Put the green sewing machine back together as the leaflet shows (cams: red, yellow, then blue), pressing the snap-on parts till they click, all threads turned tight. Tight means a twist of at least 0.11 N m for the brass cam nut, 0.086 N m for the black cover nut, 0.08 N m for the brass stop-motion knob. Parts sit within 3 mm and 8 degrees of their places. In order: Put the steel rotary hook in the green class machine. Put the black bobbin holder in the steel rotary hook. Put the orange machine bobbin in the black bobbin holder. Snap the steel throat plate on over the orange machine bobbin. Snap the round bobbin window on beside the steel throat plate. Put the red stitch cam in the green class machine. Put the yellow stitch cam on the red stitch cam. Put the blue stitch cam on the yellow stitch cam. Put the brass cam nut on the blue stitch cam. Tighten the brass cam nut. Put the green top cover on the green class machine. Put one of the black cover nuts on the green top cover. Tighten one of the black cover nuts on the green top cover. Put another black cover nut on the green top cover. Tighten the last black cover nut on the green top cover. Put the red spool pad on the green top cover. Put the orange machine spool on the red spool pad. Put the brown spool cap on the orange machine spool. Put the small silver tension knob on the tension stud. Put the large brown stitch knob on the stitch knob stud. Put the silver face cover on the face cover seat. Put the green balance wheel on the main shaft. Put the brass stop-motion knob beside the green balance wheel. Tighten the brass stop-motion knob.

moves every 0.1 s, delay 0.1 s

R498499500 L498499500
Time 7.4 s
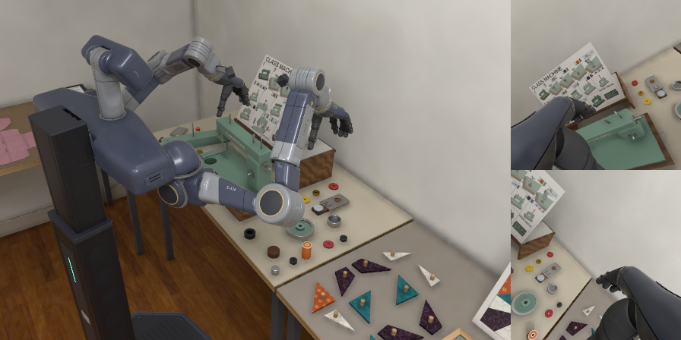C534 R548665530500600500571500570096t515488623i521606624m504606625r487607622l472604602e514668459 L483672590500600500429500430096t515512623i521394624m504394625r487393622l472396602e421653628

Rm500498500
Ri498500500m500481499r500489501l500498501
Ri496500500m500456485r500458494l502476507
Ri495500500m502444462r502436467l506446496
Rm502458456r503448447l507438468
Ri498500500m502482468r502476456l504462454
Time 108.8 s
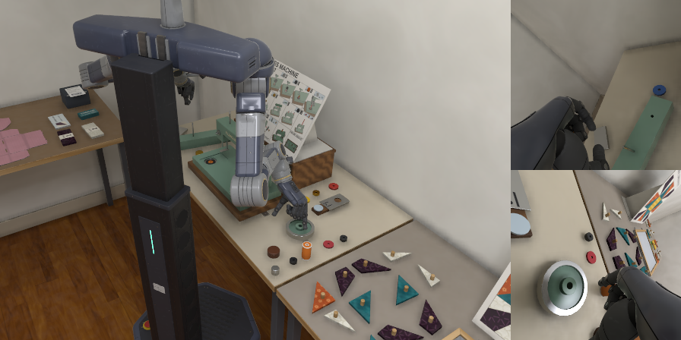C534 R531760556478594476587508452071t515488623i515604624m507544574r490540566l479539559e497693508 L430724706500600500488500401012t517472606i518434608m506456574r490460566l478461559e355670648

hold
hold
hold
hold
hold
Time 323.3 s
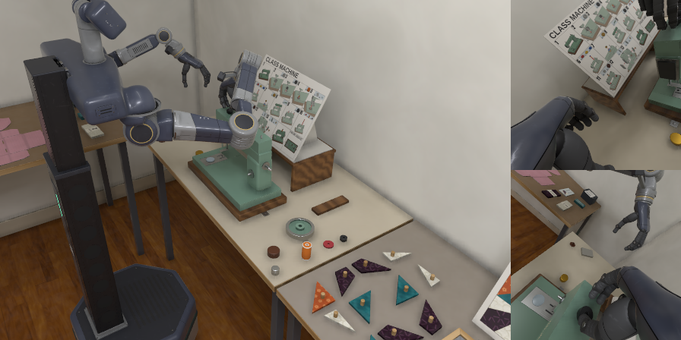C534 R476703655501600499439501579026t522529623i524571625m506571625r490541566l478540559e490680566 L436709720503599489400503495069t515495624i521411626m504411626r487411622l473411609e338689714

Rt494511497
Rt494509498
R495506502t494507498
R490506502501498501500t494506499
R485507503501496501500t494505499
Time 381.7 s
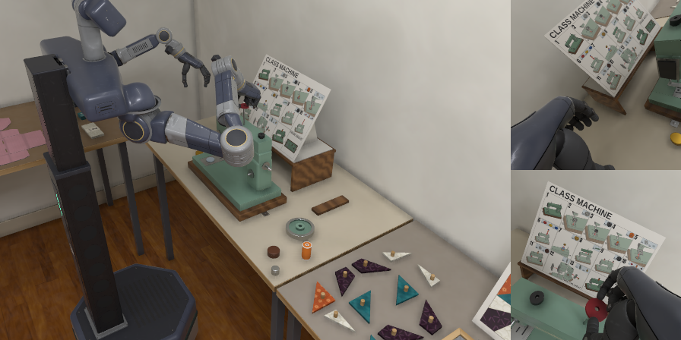C534 R490693632485596523584500554016t516525607i517568608m506544565r490542558l478541552e487675534 L436709720503599489400503495069t515495624i521411626m504411626r487411622l473411609e338688714

R499503499
hold
R500501499
hold
hold
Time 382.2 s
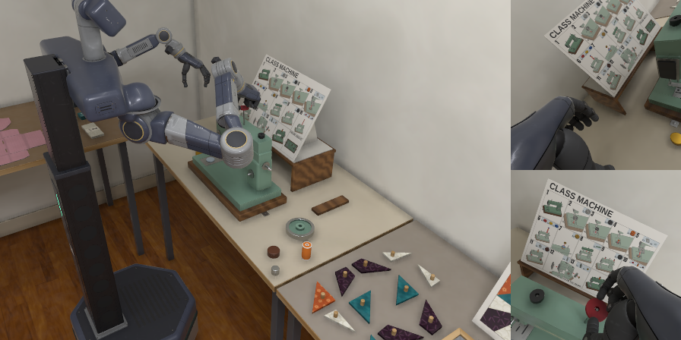C534 R490694632485596523584500554016t516525607i517568607m506544565r490542558l478541552e487676533 L436709720503599489400503495069t515495624i521411626m504411626r487411622l473411609e338688714

hold
R499502499
R499506499
R499511499
R499515499
R499517499
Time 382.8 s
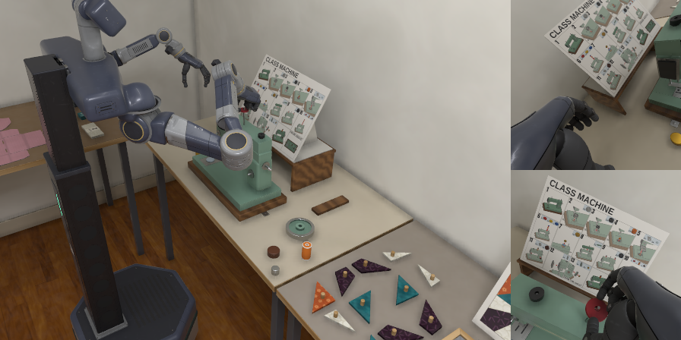C534 R490697632485596523584500554016t516525607i517568607m506544565r490542558l478541552e487678533 L436709720503599489400503495069t515495624i521411626m504411626r487411622l473411609e338688714

R500517499
R500518499e497509495
R499517499
R499514499
R499511499
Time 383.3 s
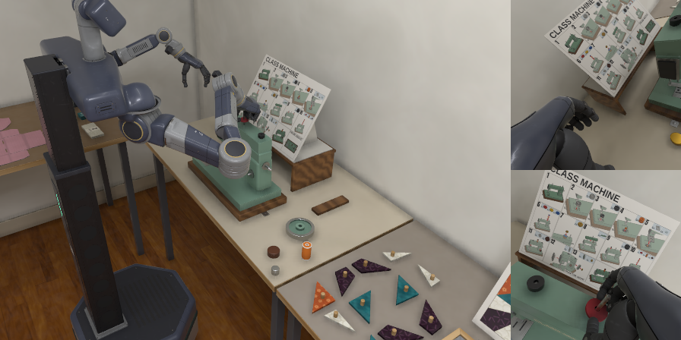C534 R490707632485596523584500554016t516525607i517568608m506544565r490542558l478541552e485683531 L436709720503599489400503495069t515495624i521411626m504411626r487411622l473411609e338688714

R500507499
R500503499r500501500
Rt500501500i500499500r500501500
Rt500499500i500501500r500499500
Rt500497500i500502500r500499500
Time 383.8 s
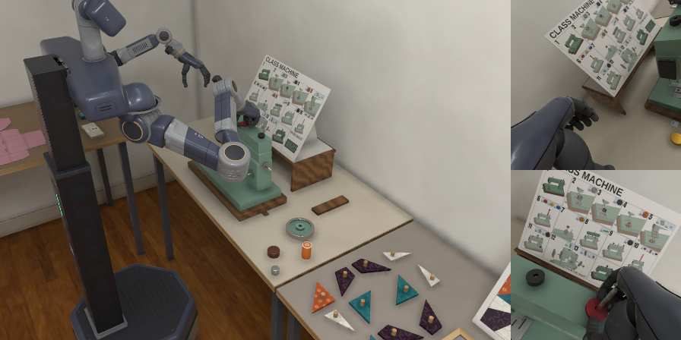C534 R490711632485596523584500554016t516525607i517568608m506544565r490542558l478541552e484686530 L436709720503599489400503495069t515495624i521411626m504411626r487411622l473411609e338688714

R499500499t500496501i500504500
Rt499495501i499505500
R499500499t498493501i499507500m500499504r500500502l500499503
Rt498493500m500500506l500499504
Rt498494500m500499507r500499506l500499503
